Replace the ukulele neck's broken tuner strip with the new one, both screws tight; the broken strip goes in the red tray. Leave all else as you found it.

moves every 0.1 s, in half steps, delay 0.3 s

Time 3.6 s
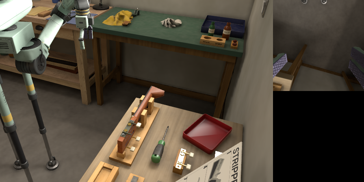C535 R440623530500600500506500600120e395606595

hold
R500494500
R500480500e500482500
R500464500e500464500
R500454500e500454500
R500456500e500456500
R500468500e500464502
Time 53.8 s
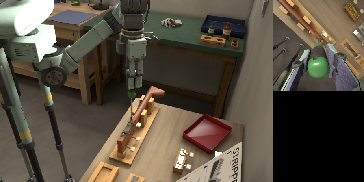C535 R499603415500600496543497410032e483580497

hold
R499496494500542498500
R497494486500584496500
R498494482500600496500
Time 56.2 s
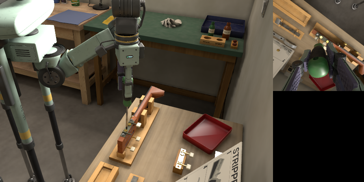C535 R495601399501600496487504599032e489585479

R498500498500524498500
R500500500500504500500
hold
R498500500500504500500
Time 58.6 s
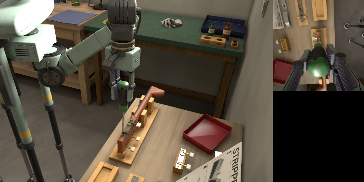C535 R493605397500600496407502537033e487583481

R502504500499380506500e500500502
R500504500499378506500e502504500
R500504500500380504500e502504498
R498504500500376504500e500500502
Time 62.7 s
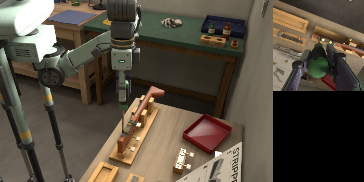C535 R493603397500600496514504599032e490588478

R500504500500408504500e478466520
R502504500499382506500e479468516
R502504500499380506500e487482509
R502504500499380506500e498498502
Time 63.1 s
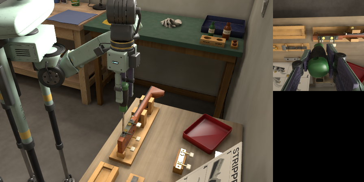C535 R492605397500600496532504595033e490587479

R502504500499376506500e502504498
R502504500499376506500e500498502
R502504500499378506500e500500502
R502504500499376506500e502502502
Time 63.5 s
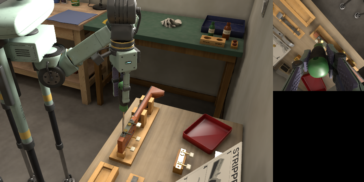C535 R493605397501600496450504586032e487583481

R500504500500378504500e500500504
R500504502500378504500e502502502
R500504502500376504500e504506502
R502504502499380506500e500502504
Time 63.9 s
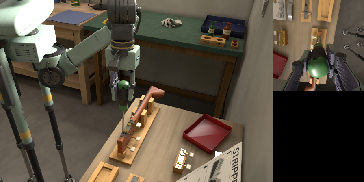C535 R493605397501600496401501515032e487583481

R500504500499380506500e500500502
R500504500500378504500e502506500
R498504500500378504500e502502500
R500504500500378504500e500500502
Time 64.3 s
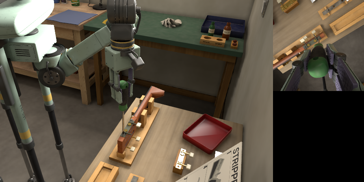C535 R493605398501600496425498434032e487583482

R500504500500380504500e502504500
R500504498500378504500e496494504
R500504498500376504500e489486507
R500504498500378504500e494490505
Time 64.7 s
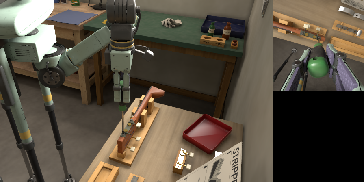C535 R492605398501600496504496400032e487583482

R500504498500388504500e498498502
R500504498500428502500
R500504500500472500500
R502504500500494500500
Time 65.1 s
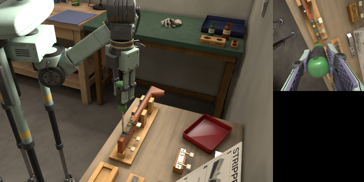C535 R492605398500600496580497440032e486581482

R502504500
hold
R500496500e504506496
R502488500500508500500e507510491
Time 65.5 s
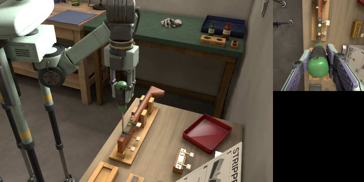C535 R492605398500600496595498468032e485580482

R502488500500548498500e515520487
R500494500500592496500e524532482
R500500500501614494500
R502502500500618496500e511520491
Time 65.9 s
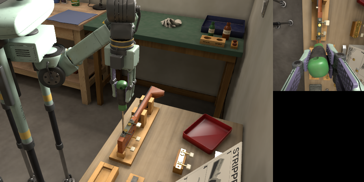C535 R492604398500600496594499466032e486581481

R502500502500618496500e502504498
R500498502501618494500e500498498
R500498500501618494500e500498500
R502500500501620494500e500498500
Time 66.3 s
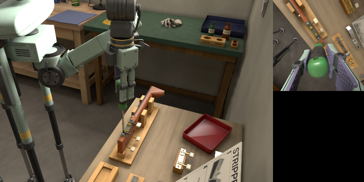C535 R493603398500600496546496411032e490587478

R502500500500618496500e500500500
R500500498500618496500e500500500
R500500498500620496500e500500498
R500500498501616494500e500500498
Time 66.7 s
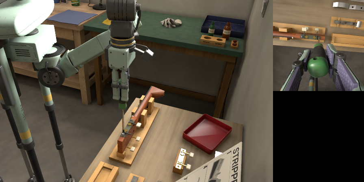C535 R493603398501600496462497408032e490587479

R500500498501616494500e500500498
R500500498500618496500e500500498
R500498498500620496500e500500498
R500500500500620496500e500500498
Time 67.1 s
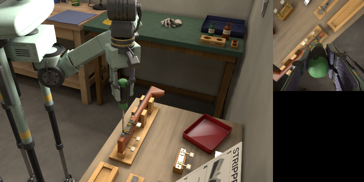C535 R493603398501600496405499469032e490587478

R498500500501620494500e498498502
R498500500501618494500e498498502
R498498500500616496500e500500498
R500498500500618496500e500500496
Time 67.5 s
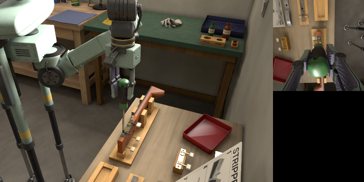C535 R493603397500600496415503552032e490587478

R500500500500618496500e500500498
R498502500501612494500e500500500
R498508500500570496500
R500514500500516498500
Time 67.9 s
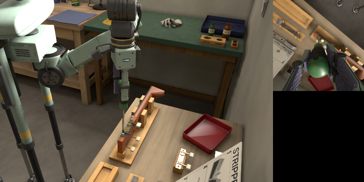C535 R493603397500600496484504599032e490587478

R502512500500456502500
R502504500500410504500e478466518
R502504500500388504500e479468516
R502504500500382504500e489482509
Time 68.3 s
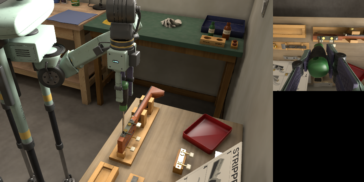C535 R492604397500600496535504594033e491588478

R502504500499378506500e500498502
R502504500499378506500e498498502
R502504500500382504500e498498502
R502504500500380504500e502504502
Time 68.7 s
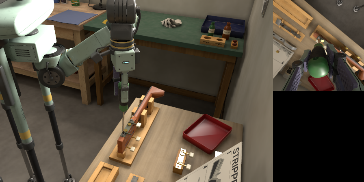C535 R493604397501600496464504593032e487583481

R502504500499378506500e504506500
R502504502499382506500e500500504
R500504502500382504500e502504504
R500504502500380504500e495494508
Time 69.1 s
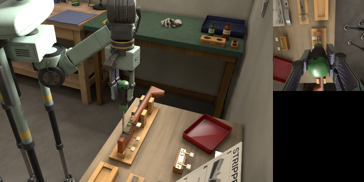C535 R493604397501600496405502531032e487583481

R500504500500382504500e491488507
R500504500500378504500e494490505
R500504500500378504500e498498502
R500504500500382504500e500502502
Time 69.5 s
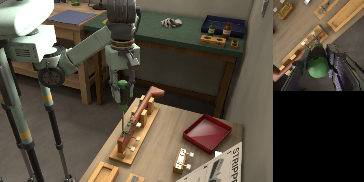C535 R493604398501600496414499449032e487582482

R500504500500380504500e502502502
R500504500500382504500e502502502
R500504500500378504500e500502502
R500504498500378504500e500502500
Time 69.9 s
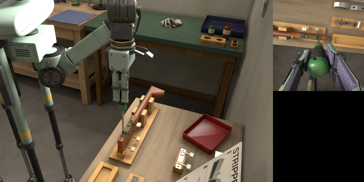C535 R493604398500600496485496401032e486581482

R500504498500380504500e500500500
R500504498500390504500e502500500
R500504500500430502500
R500504500500472500500
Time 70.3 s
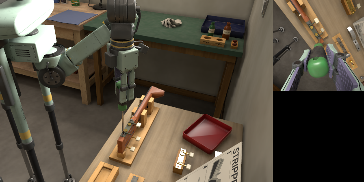C535 R492604398500600496566497425032e486581482

hold
hold
R502496500e505506494
R502488500500508500500e507510489
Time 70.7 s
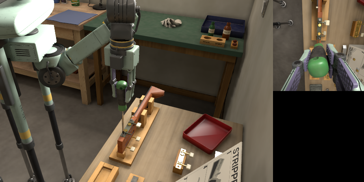C535 R492604398500600496595498468032e485580482

R502488500500548498500e513520485
R500494500500592496500e522532482
R500500500501614494500
R502502500503618494500e513518491
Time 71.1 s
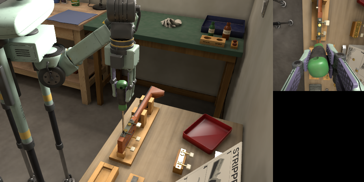C535 R492603398500600496594499466032e486581481

R502500502503618494500e502502498
R500498500500618496500e498498502
R500500500500620496500e500500502
R502500500500618496500e500500500
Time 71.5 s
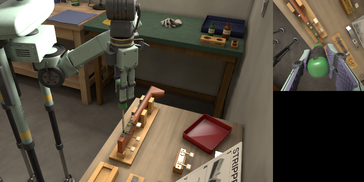C535 R493603398501600496546496411032e490587478

R502500500500618496500e500500500
R502498498500616496500e500500500
R500498498501618494500e500498500
R500500498501618494500e500500500
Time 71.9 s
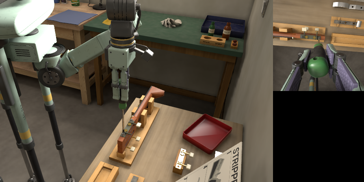C535 R493603398501600496462497408032e490587478

R500500500500620496500e500502500
R500500498500620496500e500502498
R500500498500618496500e500500498
R498500498501616494500e500500498
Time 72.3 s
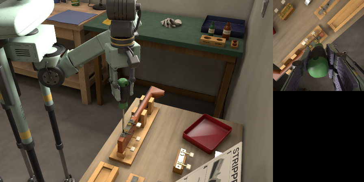C535 R493603398501600496405500469032e490587478

R498500500501618494500e500500498
R498500500500620496500e500500498
R500498500500616496500e500498498
R500500498500618496500e498496500
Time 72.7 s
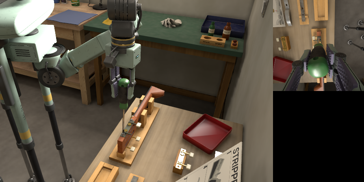C535 R493603397501600496414503552032e490587478

R498500500501620494500e498498500
R498500500501610494500e500500500
R498508500500572496500
R500514500500518500500
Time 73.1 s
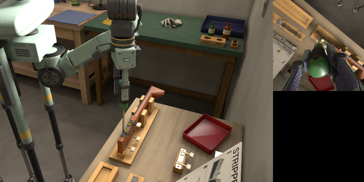C535 R493603397500600495485504599032e490587478

R500512500500456502500
R502504500500408504500e478466520
R502504500500386504500e479468516
R502504500499380506500e487484509
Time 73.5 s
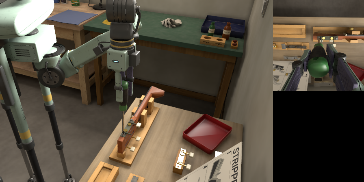C535 R492604397500600496535504594033e491588478

R502504500499380506500e500500502
R502504500499378506500e504506500
R502504500499378506500e500498504
R502504500499380506500e500500504
